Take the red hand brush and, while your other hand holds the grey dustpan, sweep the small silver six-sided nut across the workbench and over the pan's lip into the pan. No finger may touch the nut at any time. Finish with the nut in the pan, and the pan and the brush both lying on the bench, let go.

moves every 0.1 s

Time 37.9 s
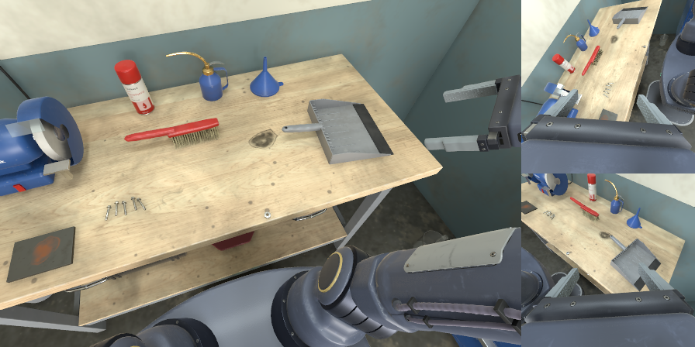C557 R582585333441564548552484584110e560532253 L397573277539567563554539425110e434543191

hold
R497505506499498500500 L501506510499501500500
R492512515499495500500 L503515525498502499500
R489518524498493499500 L505521539496503498500
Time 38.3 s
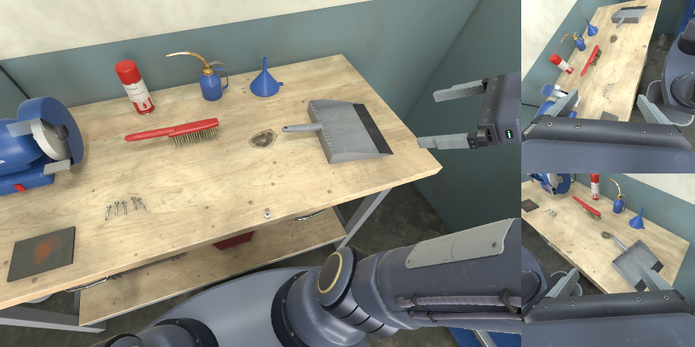C557 R580588337439565545548485587110e562532256 L398577284541568561553536424110e432542194

R487522529497492499495 L505524545495504498495
R487523530497491499500 L504525547496504498500
R487523531497491498492 L504525548496503498492
R488521531498491498500 L503524546496503498500
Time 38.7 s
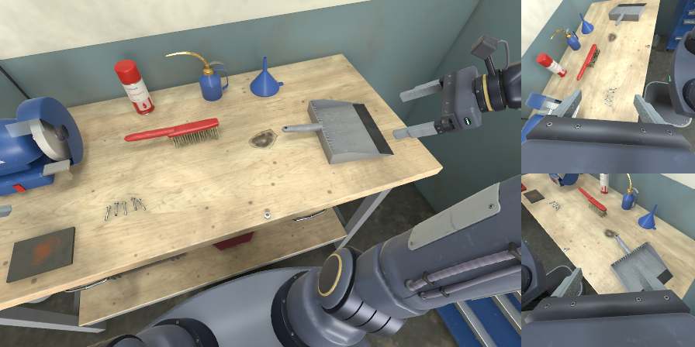C557 R574598350435569533535489593097e568534269 L400588304547570553549529418097e423536211

R488521531498491498489 L503524547495504498489
R488522531498491498500 L503524547496504498500
R489522530498491498490 L503523546496503498490
R488522530498491498500 L503524546496503498500
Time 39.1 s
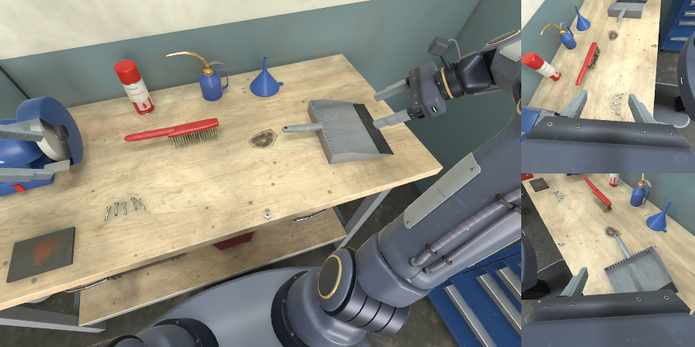C557 R569608364433571521521491597076e573538286 L401599325553572545545521413076e417535236

R488521530498491498493 L503523545496504499493
R489521529498491498500 L503523545496504499500
R488521528498491498497 L503524545496503499497
R488522528498491498500 L504525545496503499500
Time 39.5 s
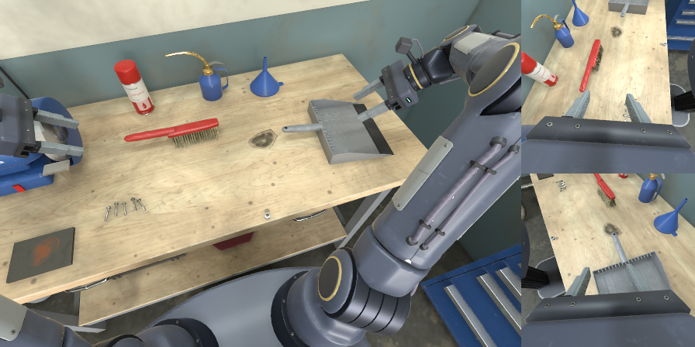C557 R564618378433574508507495600066e574545303 L403609346556574536540514409066e413541260

R487523528498491498500 L505525545495503498500
R486523527498492498500 L506525543495503499500
R485524525499492498500 L507526543496504499500
R484526522499491497500 L509528542496504499500
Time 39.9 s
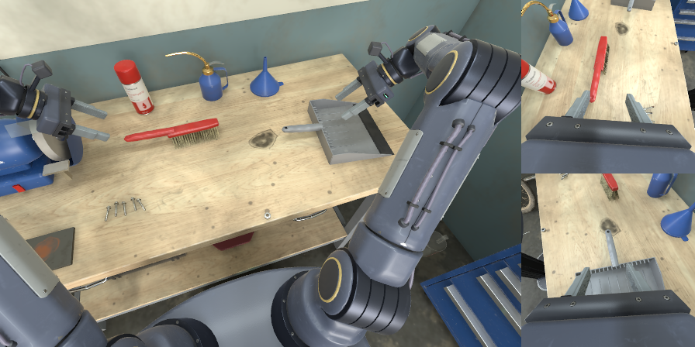C557 R558629389435576497493498600066e573556319 L406621365560575527535506406066e410554282

R483527518499491497500 L510530540496503499500
R483524512499493498500 L513528532496503499500
R486519505499495499500 L514525521497502499500
R491511500500496499500 L510516510
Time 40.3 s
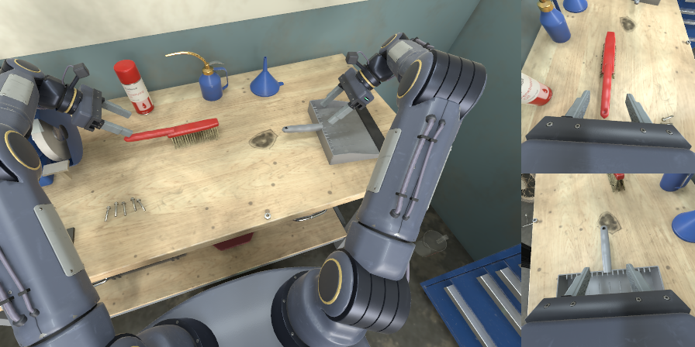C557 R552639394438578489483500599066e570565328 L412633377562576520531500405066e411571297

R496503498 L504505503500500500500
hold
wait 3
L500499498
R500499498 L499499497
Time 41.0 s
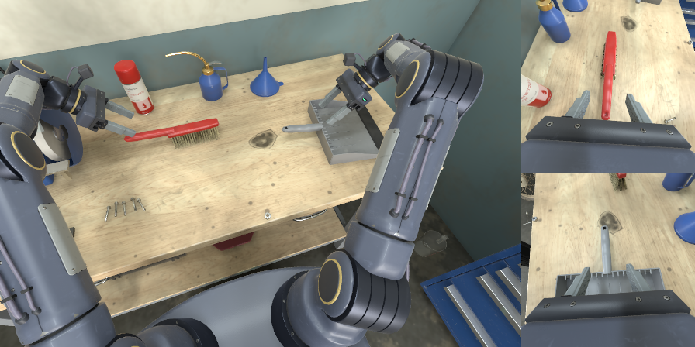C557 R551640394438578489482500598066e570565329 L412634378562576520531500405066e411572298

hold
R500498498
hold
hold
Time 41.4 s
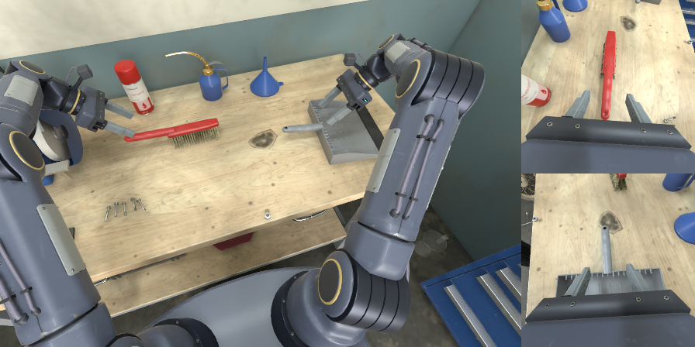C557 R551639394438578489482500598066e570565329 L412634378562576520531500405066e411572298

R493510496 L508509502
R486520493500501500500 L516518506
R482523493 L519522507
R482521494 L518521505501500500500
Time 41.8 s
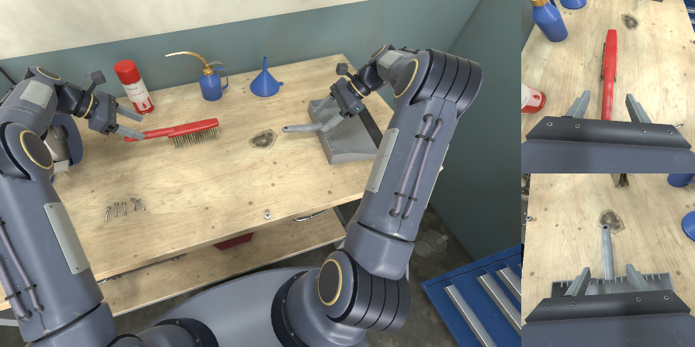C557 R546646392438578489483500599066e569565329 L417640380562576520531500405066e413573300

R484518496 L515518504e508506508
R487515497500500500500 L513515503
R490512497 L511513502
R492509497 L508509501
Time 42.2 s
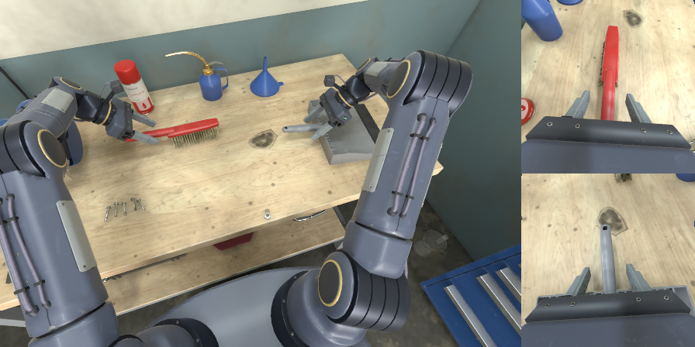C557 R540654391438578489483500599066e567567331 L423647382562576521531500405066e416575302

R495504498 L504505500
R498501498
hold
R500499499500500500460 L499499498500500500460
